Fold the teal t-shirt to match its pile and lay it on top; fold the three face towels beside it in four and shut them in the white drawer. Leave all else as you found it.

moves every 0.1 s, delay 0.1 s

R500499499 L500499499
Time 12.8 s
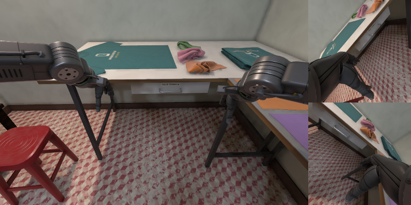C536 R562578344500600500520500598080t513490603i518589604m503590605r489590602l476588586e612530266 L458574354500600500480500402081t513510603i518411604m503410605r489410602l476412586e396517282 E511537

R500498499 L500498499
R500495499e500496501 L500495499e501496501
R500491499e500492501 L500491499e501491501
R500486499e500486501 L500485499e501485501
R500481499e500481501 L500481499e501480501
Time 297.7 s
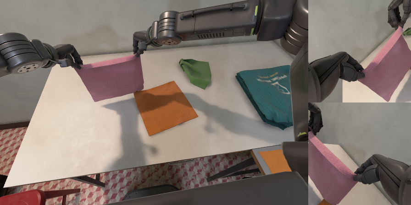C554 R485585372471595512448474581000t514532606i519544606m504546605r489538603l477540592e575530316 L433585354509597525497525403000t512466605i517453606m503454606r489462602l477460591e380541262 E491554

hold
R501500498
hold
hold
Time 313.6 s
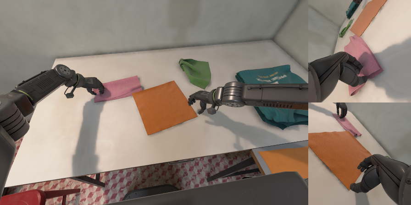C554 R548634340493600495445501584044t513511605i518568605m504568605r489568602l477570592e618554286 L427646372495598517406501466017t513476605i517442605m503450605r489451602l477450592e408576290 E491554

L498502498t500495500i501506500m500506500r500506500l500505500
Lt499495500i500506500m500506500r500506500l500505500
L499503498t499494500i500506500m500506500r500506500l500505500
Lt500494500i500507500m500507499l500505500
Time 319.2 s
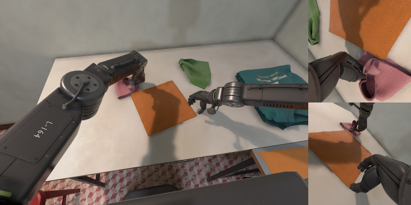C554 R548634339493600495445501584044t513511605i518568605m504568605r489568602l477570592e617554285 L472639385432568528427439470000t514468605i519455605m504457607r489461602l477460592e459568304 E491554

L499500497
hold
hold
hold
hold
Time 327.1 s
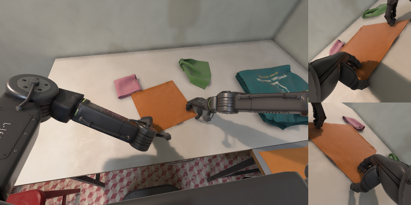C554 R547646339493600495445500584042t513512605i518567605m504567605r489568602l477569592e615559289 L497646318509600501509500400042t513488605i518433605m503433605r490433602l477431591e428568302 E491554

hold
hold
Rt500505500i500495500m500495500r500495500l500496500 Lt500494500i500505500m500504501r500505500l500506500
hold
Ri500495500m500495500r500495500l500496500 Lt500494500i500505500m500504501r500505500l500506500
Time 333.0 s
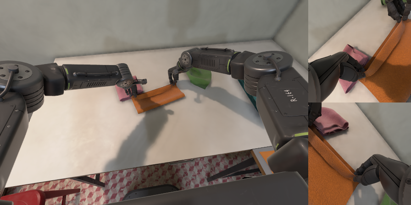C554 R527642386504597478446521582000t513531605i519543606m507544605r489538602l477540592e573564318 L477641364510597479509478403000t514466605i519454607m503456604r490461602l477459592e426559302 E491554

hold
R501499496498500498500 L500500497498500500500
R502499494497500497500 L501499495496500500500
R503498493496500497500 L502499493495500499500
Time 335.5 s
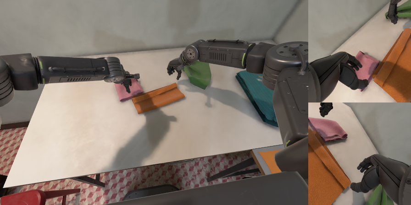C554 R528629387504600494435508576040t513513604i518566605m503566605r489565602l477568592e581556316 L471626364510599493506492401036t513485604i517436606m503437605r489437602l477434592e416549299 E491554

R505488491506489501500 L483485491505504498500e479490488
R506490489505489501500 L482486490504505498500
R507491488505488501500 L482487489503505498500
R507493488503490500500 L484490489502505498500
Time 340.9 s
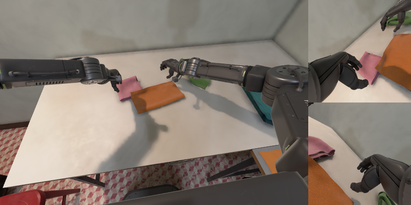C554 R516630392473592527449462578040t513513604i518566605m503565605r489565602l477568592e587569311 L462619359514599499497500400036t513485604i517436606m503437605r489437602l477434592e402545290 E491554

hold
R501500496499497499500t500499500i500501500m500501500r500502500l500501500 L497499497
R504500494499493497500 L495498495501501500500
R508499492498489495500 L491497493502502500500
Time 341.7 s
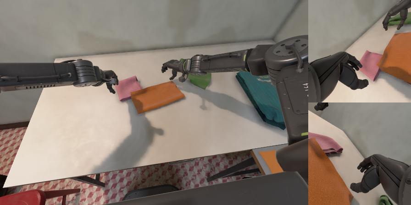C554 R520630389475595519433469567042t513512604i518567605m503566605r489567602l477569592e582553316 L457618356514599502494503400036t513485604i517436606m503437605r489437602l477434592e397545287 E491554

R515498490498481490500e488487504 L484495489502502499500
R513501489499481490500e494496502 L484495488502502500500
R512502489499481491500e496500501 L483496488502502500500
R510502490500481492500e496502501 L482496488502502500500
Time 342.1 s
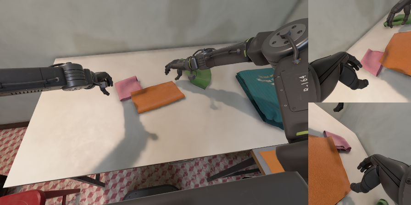C554 R525630386482597514417478551042t513512604i518567605m503566605r489567602l477569592e577546318 L452617352514599504492505400036t513485604i517436606m503437605r489437602l477434592e392545281 E491554

R509502490500481492500e495504502 L482496488
R508501490501480493500e494505503 L481496488501502500500
R507501491501480493500e495507502 L481496488501502500500
R506501491502480494500e496507501 L481495488
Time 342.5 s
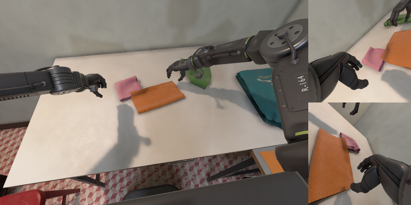C554 R528631383488599511406486530042t513512604i518567605m503566605r489567602l477569592e577546318 L446615349515599506489507401036t513485604i517436606m503437605r489437602l477434592e387544275 E491554

R506502491502481494500e497510502 L481495488501501500500
R505502491502481495500e498511501 L481495488
R504502491502480495500e497512502 L480495488
R503503492502480495500e496514501 L480496487e488504479
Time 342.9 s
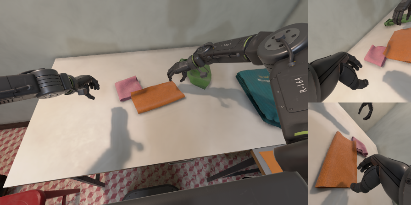C554 R530631381492599511401492507042t513512604i518567605m503566605r489567602l477569592e576548318 L439614345515599507488508401036t513485604i517436606m503437605r489437602l477434592e383543269 E491554

R502506492503480496500e494518503 L479496487
R500517492503480496500e490526502 L478496487
R500527492503481497500e486535503 L478495488
R499531493502484497500e484539501 L482496489
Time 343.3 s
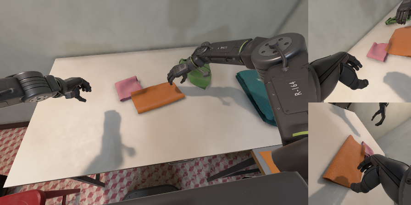C554 R531635378495599512401497483042t513512604i518567605m503566605r489567602l477569592e575554319 L431613341515599507488508401036t513485604i517436606m503437605r489437602l477434592e379545261 E491554

R500529494501487498500 L486497492
R500519496501492499500 L491498494500500500500e497504492
hold
hold
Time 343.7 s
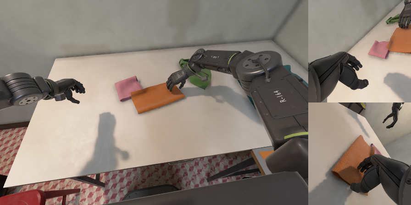C554 R530644377495599513405499469042t513512604i518567605m503566605r489567602l477569592e571565318 L427612339515599507488508401036t513485604i517436606m503437605r489437602l477434592e376545255 E491554

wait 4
R501499499 L501499500
hold
hold
R501499498
hold
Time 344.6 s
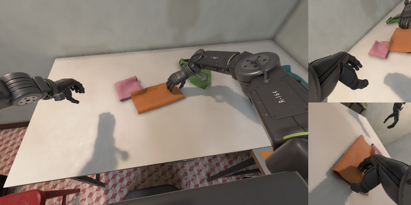C554 R531644377495599513405499469042t513512604i518567605m503566605r489567602l477569592e570565319 L427612339515599507488508401036t513485604i517436606m503437605r489437602l477434592e376545255 E491554

hold
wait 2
R501501499
R500502499
R500502499
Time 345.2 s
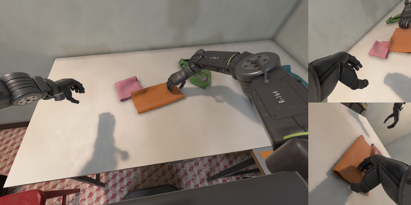C554 R531645377495599513405499469042t513512604i518567605m503566605r489567602l477569592e570565319 L427612339515599507488508401036t513485604i517436606m503437605r489437602l477434592e376545255 E491554

R500502499
R500502499
R500503499
hold
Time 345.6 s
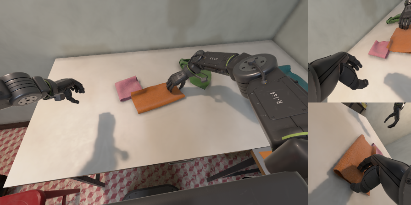C554 R531646377495599513405499469042t513512604i518567605m503566605r489567602l477569592e569567318 L427612339515599507488508401036t513485604i517436606m503437605r489437602l477434592e376545255 E491554

R501502499 L501500499
R501502499
Rm500501500
hold
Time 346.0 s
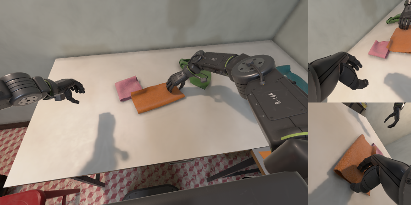C554 R531646378495599513405499469042t513512604i518567605m503566605r489567602l477569592e569567319 L427612339515599507488508401036t513485604i517436606m503437605r489437602l477434592e376545255 E491554

hold
Rt500505500i500495500m500495500r500495500l500495500
hold
Rt500505500m500495500r500495500l500495500
R501502499t500504500i500495500m500495500r500495500l500495500
Rt500504500i500495500m500495500r500495500l500495500
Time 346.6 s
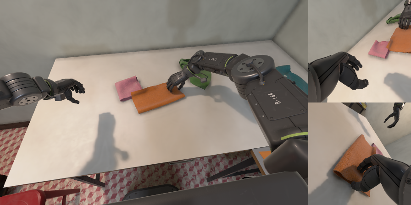C554 R530646378494599513405499469034t513516604i518564605m503562605r489563602l477564592e569568319 L427612339515599507488508401036t513485604i517436606m503437605r489437602l477434592e376545255 E491554

Rm500495500r500495500l500495500
R502503499t500503500i500495500m500495500r500495500l500495500
Rt500503500i500495500m500494500r500495500l500495500
Rt500504500i500495500m500494500r500495500l500495500
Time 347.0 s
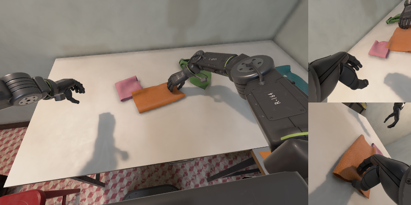C554 R530646378494599513405499469026t513520604i518560605m503557606r489556602l477558592e568568319 L427612339515599507488508401036t513485604i517436606m503437605r489437602l477434592e376545255 E491554

R502502498t500504500i500495500m500494499r500495500l500495500
Rt500504500i500495500m500494499r500495500l500495500
Rt500504500i500495500m500494500r500494500l500495500
R502503499t500504500i500495500m500495500r500494500l500495500
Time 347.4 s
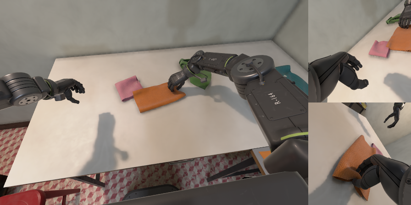C554 R530646378494599513405499469016t513524604i517555605m503551605r489550602l477551592e569568319 L427612339515599507488508401036t513485604i517436606m503437605r489437602l477434592e376545255 E491554

Rt500504500i500495500m500495500r500494500l500495500
R502502499t500505500i500495500m500494499r500494500l500495500
Rt500505500i500494500m500494500r500494500l500495500
Rt500506500i501494500m500493499l500495500
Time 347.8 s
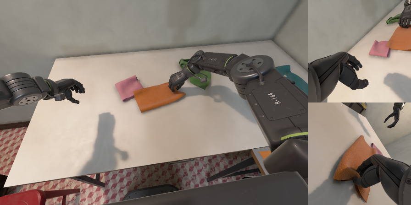C554 R530646378494599513405499469008t513527605i517550606m503546606r489543603l477545592e568568319 L427612339515599507488508401036t513485604i517436606m503437605r489437602l477434592e376545255 E491554

Rt500507499i501498499m500493499
Rt500510497i500493498m500495498
Rt501522491i499487495m501492495
Rt503532485i499482493m502489494
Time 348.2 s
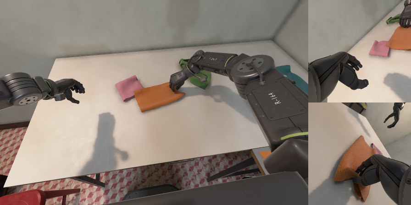C554 R530646378495599513405499469004t513528606i518548606m502543607r489539603l477540592e569568319 L427612339515599507488508401036t513485604i517436606m503437605r489437602l477434592e376545255 E491554

Rt503534483i498481492m502488494
hold
Rt503532483i501481491
Rt502533483i498481491
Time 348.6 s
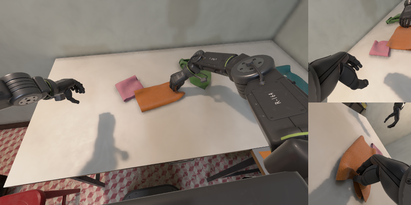C554 R530646378495599513405499469001t515531605i518546606m502542607r489539603l477540592e568567319 L427612339515599507488508401036t513485604i517436606m503437605r489437602l477434592e376545255 E491554

hold
Rm503489494
hold
Ri498480491
Rm503489494
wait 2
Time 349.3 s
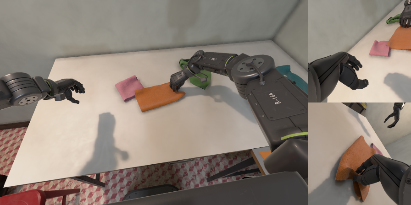C554 R530646378495599513405499469000t515531605i518546606m502541607r489539603l477540592e569567319 L427612339515599507488508401036t513485604i517436606m503437605r489437602l477434592e376545255 E491554

hold
R500496497500500499500
R498489496501500498500
R494480495502500497500
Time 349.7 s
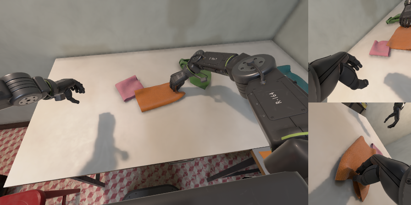C554 R530645377495599513405500469000t515531605i518546606m504542607r489539603l477540592e569567319 L427612339515599507488508401036t513485604i517436606m503437605r489437602l477434592e376545255 E491554

R490472493502500497500m501488493e514473500
R487470491502500496500e512474500
R484473490503500496500
R480477489503500495500
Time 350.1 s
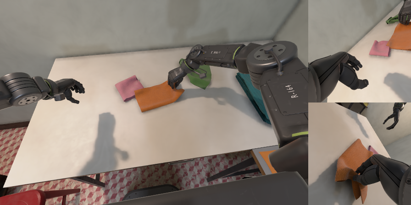C554 R527637375499599516405504469000t515531605i518546606m502541607r489539603l477540592e574558319 L427612339515599507488508401036t513485604i517436606m503437605r489437602l477434592e376545255 E491554

R477480488503500495500e498481501
R473482486503499495500
R469484485504499495500
R467487485504498494500e483483504
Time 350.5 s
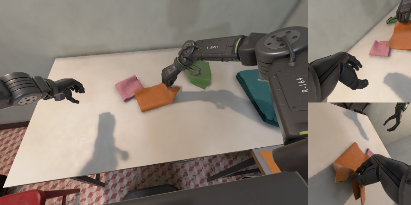C554 R519630372505598520406511469000t515531605i518546606m502541606r489539603l477540592e574550319 L427612339515599507488508401036t513485604i517436606m503437605r489437602l477434592e376545255 E491554

R467490484504498493500e480487505
R468495485504499492500e479491504
R468500484505499491500e475492504 L501499499
R467505485506499489500e470496504
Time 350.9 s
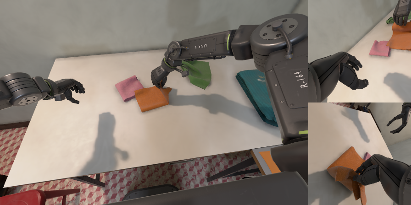C554 R508628367513596524408521468000t515531605i518546606m502541606r489539603l477540592e569545320 L427612339515599507488508401036t513485604i517436606m503437605r489437602l477434592e376545255 E491554

R467509484506498488500e465502505
R468513485506498486500e459504504
R470515486506498486500e459506502
R474516487507499485500e457508501
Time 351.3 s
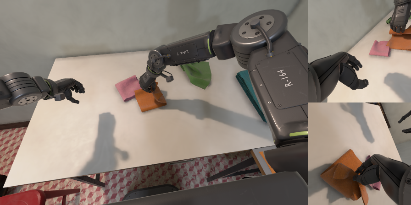C554 R497631363527591531413537468000t515531605i518546606m502541606r489539603l477540592e558544322 L427612339515599507488508401036t513485604i517436606m503437605r489437602l477434592e376545255 E491554

R478517489508499484500e457511499
R481518490509499483500e458514497
R484518491509498483500e461516495
R488516493508499485500e465516495
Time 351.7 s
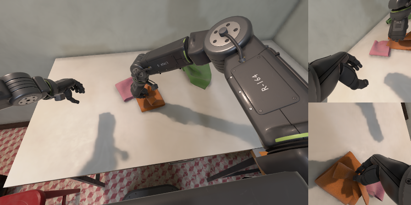C554 R490637360543581539422555471000t515531605i518546606m502541606r489538603l477540592e544547321 L427612339515599507488508401036t513485604i517436606m503437605r489437602l477434592e376545255 E491554

R492513494507499488500e474515494
R496507496
hold
R500501499501500499500
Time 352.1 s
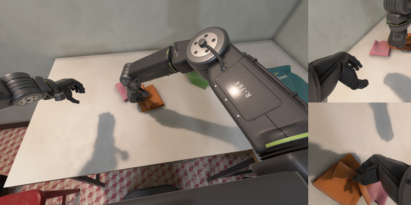C554 R487641358553572545430567474000t516531605i518546606m502541606r489538603l477540592e535551320 L427612339515599507488508401036t513485604i517436606m503437605r489437602l477434592e377545255 E491554

hold
hold
R501499499
hold
Rt501529485i499483492m502492495r500502500l499502500
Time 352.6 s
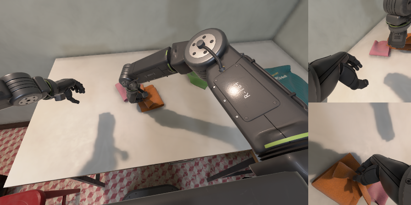C554 R487641358553572545430567475000t516531605i518546606m502541606r489538603l477540592e534552320 L427612339515599507488508401036t513485604i517436606m503437605r489437602l477434592e376545255 E491554

R501498499499500501500t499512494i499497497m501505499r499509501l498508501
R500497499499500503500t498491499i501512500m500516500r499520501l498521501e507506502
R500495499499500504500t497483500i501517500m500518500r500522500l500522500e512505502
R501495499498500505500t496480500i501517499m499514499l501515499e514507503
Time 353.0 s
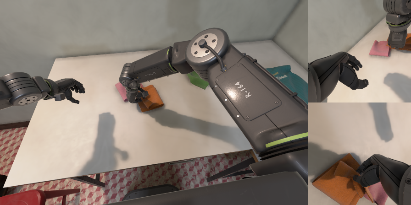C554 R487640358552573544429566474010t515529604i517553606m504551606r488552603l475554593e535551320 L427612339515599507488508401036t513485604i517436606m503437605r489437602l477434592e377545255 E491554

R500494498498500506500t498488500i501509499m500511499r501509499l501508499e513506503
R501496498498500506500t500496500i501502499m499506499l501504499e512506503
R500496499499499505500i500499500m500503500e511507502
R501497499499499503500e508506501
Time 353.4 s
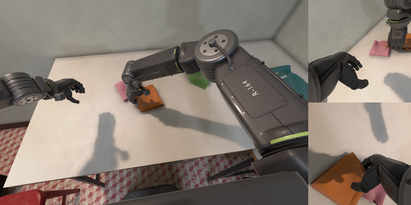C554 R486639358547577543425561473038t512514604i518565605m503564605r489565602l476566592e540553321 L427612339515599507488508401036t513485604i517436606m503437605r489437602l477434592e376545255 E491554

hold
hold
hold
hold
Re505513500
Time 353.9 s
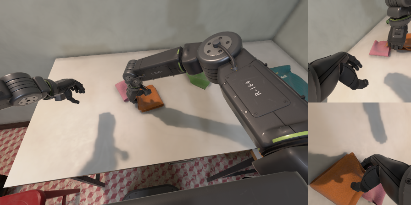C554 R486639358545578543424559472037t513514604i517564605m503565605r489565602l477567591e542554321 L427612339515599507488508401036t513485604i517436606m503437605r489437602l477434592e376545255 E491554

Re511521499
Re513530498
Re511532497
R498499498500501501500e509531495
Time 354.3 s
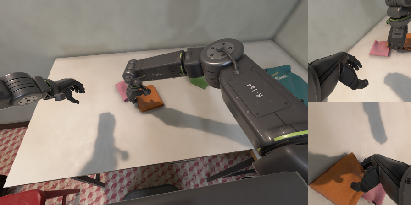C554 R486639358545579542424559471037t513514604i517564605m503565605r489565602l477567591e545560321 L427612339515599507488508401036t513485604i517436606m503437605r489437602l477434592e376545255 E491554

R491498494499502504500
R484496489498502508500
R480493485496504513500
R481489484494506516500
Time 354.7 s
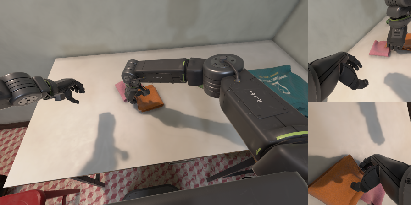C554 R483638356543581541422555472037t513514604i517564605m503565605r489565602l477567591e547567320 L427612339515599507488508401036t513485604i517436606m503437605r489437602l477434592e376545255 E491554

R487483486493508517500
R493479490492510516500
R498475492491512515500
R500474494491513514500
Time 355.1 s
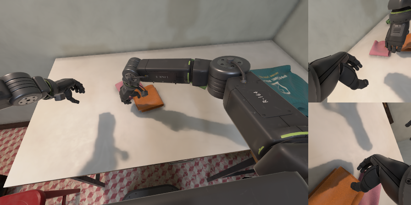C554 R478634352530590531411538476037t513514604i517564605m503565605r489565602l477567591e552568320 L427612339515599507488508401036t513485604i517436606m503437605r489437602l477434592e376545255 E491554

R504475495492514513500
R508477496493514512500
R513478496493515512500
R517479496493516512500
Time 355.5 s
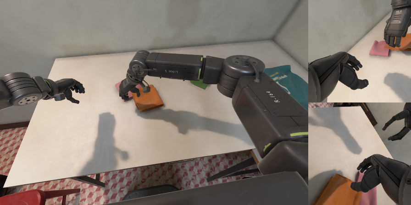C554 R478626350519596519403522488037t513514604i517564605m503565605r489565602l477567591e560567320 L427612339515599507488508401036t513485604i517436606m503437605r489437602l477434592e376545255 E491554

R522479497494517511500
R525480498495517511500
R528481499495517510500
R528482498495517511500e537511485
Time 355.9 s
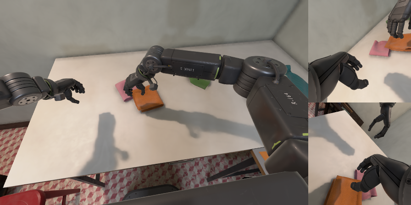C554 R484619349509599509401508506037t513514604i517564605m503565605r489565602l477567591e572567318 L427612339515599507488508401036t513485604i517436606m503437605r489437602l477434592e376545255 E491554

R529484498496517511500e530546474
R531486500497518511500e519573463
R534489503498519510500e507582456
R537493505498520509500e499574454
